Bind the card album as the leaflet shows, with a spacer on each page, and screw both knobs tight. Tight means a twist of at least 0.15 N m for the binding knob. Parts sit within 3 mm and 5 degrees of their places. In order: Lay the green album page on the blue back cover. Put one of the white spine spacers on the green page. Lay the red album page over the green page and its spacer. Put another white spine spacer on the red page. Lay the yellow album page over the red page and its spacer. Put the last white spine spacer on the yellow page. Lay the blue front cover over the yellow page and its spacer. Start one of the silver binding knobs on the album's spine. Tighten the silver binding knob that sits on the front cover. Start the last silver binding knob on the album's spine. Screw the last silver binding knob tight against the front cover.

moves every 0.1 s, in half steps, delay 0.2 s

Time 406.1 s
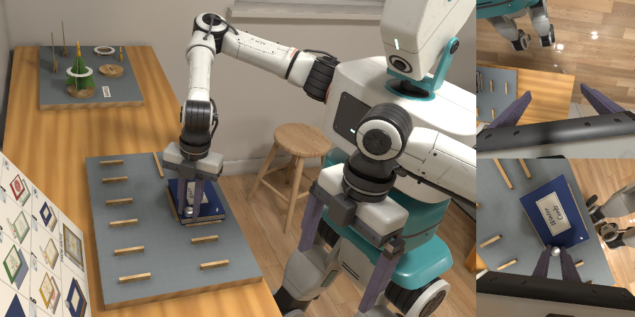C534 R495690462500600500592500461024e495602535 L557640374500600500557500418128e624584342

R500500500500616500500
R500500500500618500500e500494498
R500500500500618500500
R500500500500618500500
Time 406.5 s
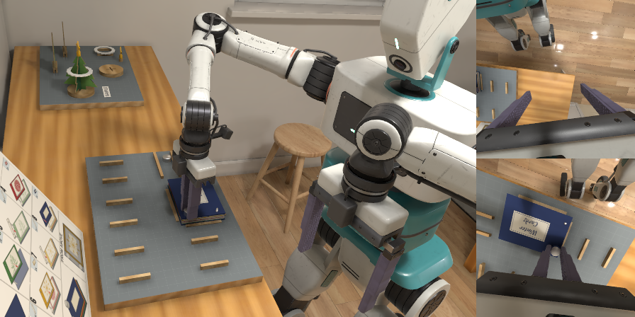C534 R495690462500600500541500409024e495602535 L557640374500600500557500418128e624584342

R500500500500618500500e500496498
R500500500500618500500
R500500500500618500500
R500500500500620500500e500494500
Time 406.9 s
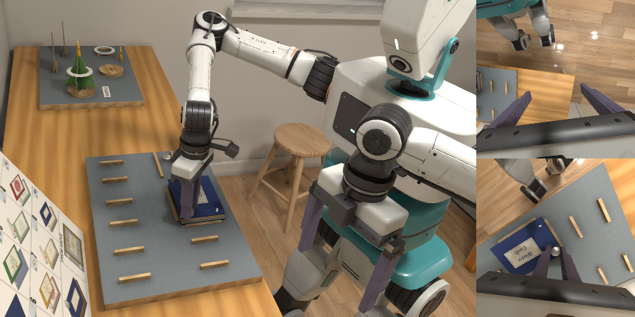C534 R495690462500600500445500416024e495601534 L557640374500600500557500418128e624584342

R500500500500620500500
R500500500500618500500
R500500500500618500500e500496498
R500500500500618500500
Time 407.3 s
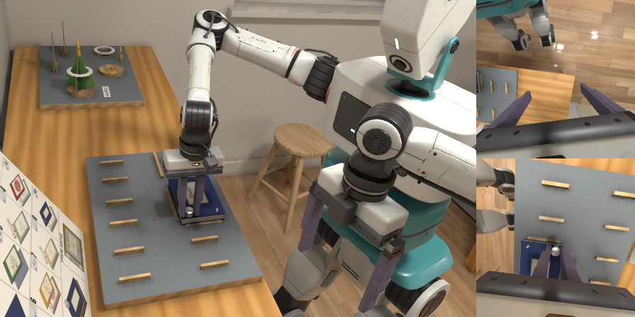C534 R495690462500600500401500490024e495601534 L557640374500600500557500418128e624584342

R500500500500618500500
R500500500500618500500e500494498
R500500500500618500500
R500500500500618500500
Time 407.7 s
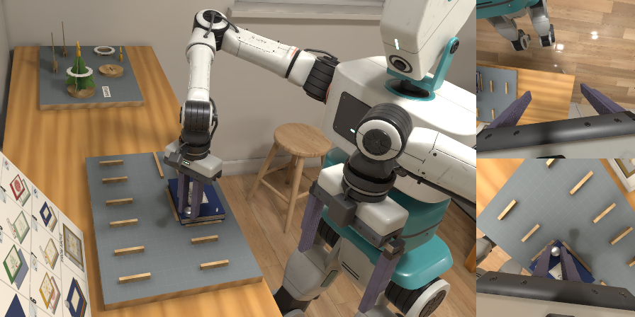C534 R495690462500600500422500562024e495600534 L557640374500600500557500418128e624584342

R500500500500618500500e502494502
R500500500500618500500
R500500500500618500500
R500500500500618500500e500494498
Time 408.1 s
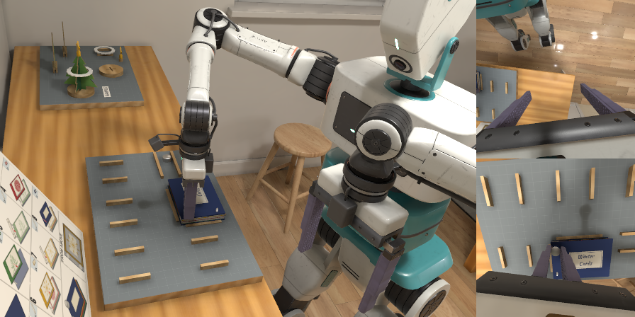C534 R495690462500600500498500600024e496599533 L557640374500600500557500418128e624584342

R500500500500618500500
R500502500500618500500
R500502500500612500510
R500500500500570500508e501494496
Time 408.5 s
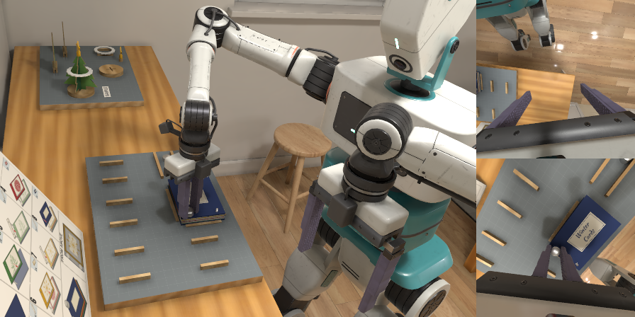C534 R495690462500600500576500565024e496598533 L557640374500600500557500418128e624584342

R500500500500524500500
hold
hold
hold
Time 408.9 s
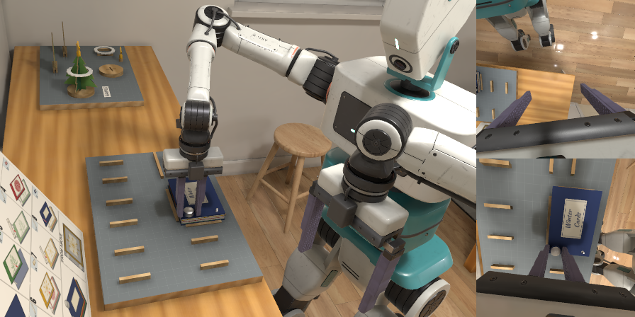C534 R495690462500600500596500528032e496597533 L557640374500600500557500418128e624584342

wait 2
R500500500500452500500
R500498500500402500500
R500498500500382500500
R500500500500382500500e500500500
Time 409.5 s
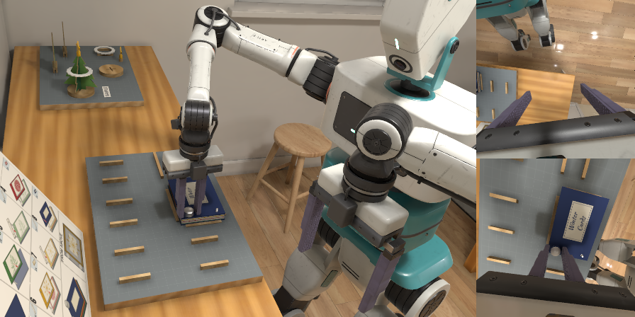C534 R495690462500600500586500550032e496598533 L557640374500600500557500418128e624584342

R500500500500382500500
R500500500500382500500
R500500500500382500500e500502502
R500500500500380500500
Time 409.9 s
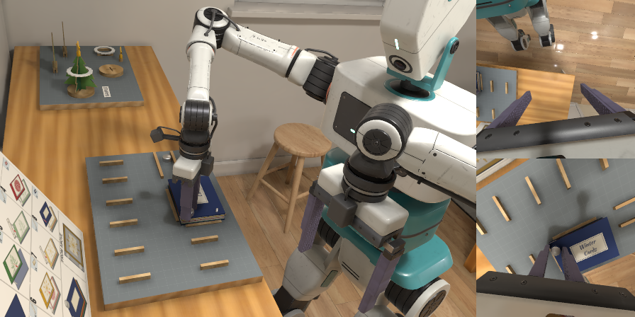C534 R495690462500600500516500599032e496599533 L557640374500600500557500418128e624584342

R500500500500380500500
R500500500500382500500e500504502
R500500500498382500500
R500500500498380500500e501502504
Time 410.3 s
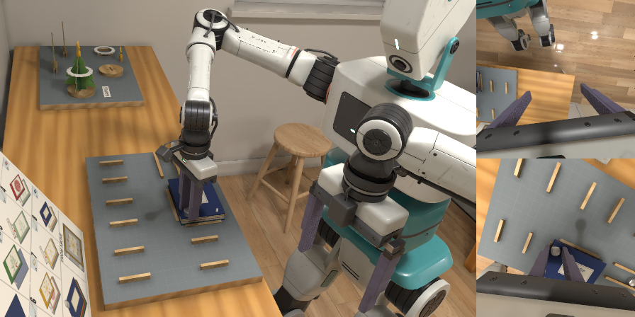C534 R495690462500600501433500574032e495600533 L557640374500600500557500418128e624584342

R500500500500380500500
R500500498500382500500
R500500500500382500500e500500500
R500502502500382500500
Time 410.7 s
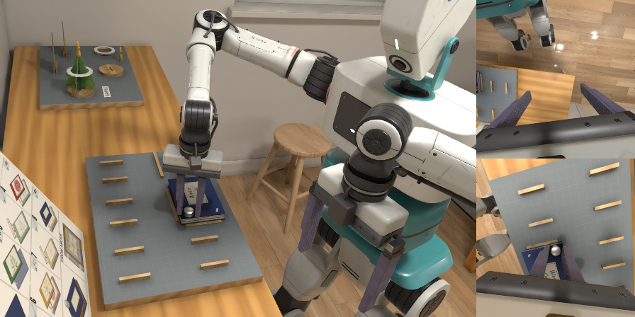C534 R495690462500600500400500494032e496600534 L557640374500600500557500418128e624584342

R500500500500382500500
R500500500500382500500e500500500
R500500500500380500500
R500500500500380500500
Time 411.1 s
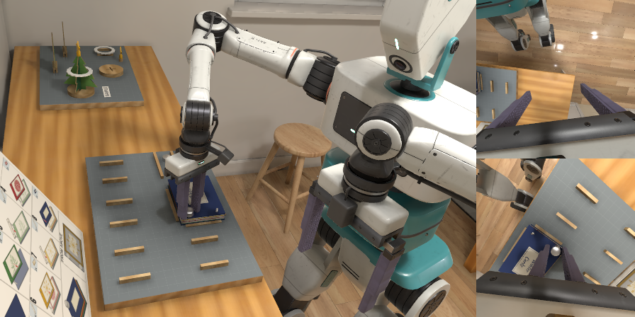C534 R495690462500600500441500419032e495601534 L557640374500600500557500418128e624584342

R500500500500382500500
R500500500500382500500e500498498
R500500500502382500500
R500500500500382500500
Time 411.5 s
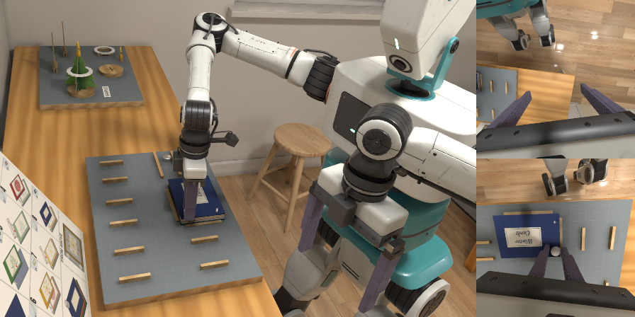C534 R495690462500600500526500403032e495602535 L557640374500600500557500418128e624584342

R500500500500380500500e500502502
R500500502500388500485
R500500500500430500500
hold
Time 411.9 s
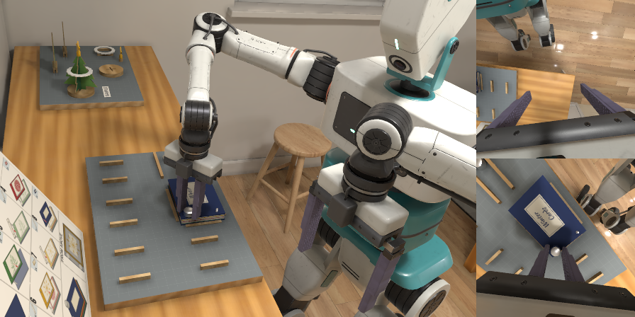C534 R495690462500600500591500459032e495602535 L557640374500600500557500418128e624584342

hold
R500500500500500500500
hold
R500500500500508500500
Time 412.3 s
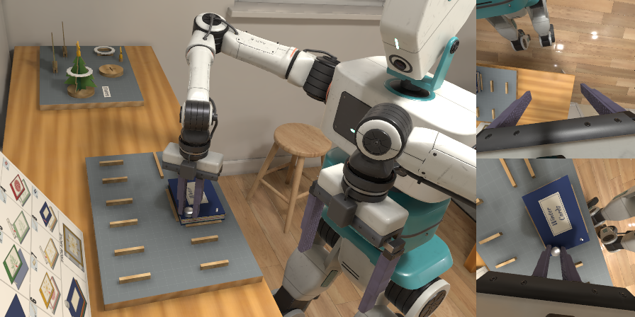C534 R495690462500600500598500478024e495603535 L557640374500600500557500418128e624584342

R500500500500550500492
R500500500500594500500e500496498
R500500500500614500500
R500500500500618500500
